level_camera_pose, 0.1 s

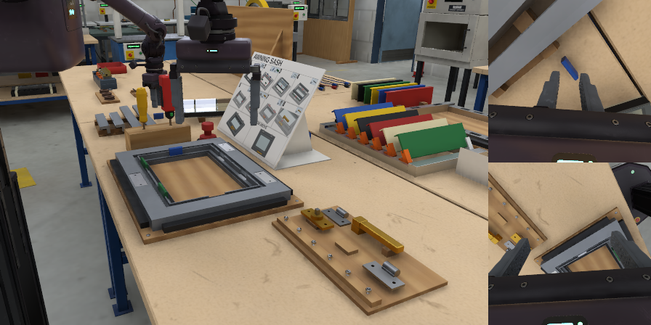R -45 184 659, 0 100 0, -100 0 8, 110. L -334 391 1579, 0 100 -1, 33 0 94, 26. Base. Camera 452, 0 37 93, 100 0 0
R489546415500600500400500508110 L416598645500600499533500594026 B500500500

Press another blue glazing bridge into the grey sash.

L416602645500600500533500595026
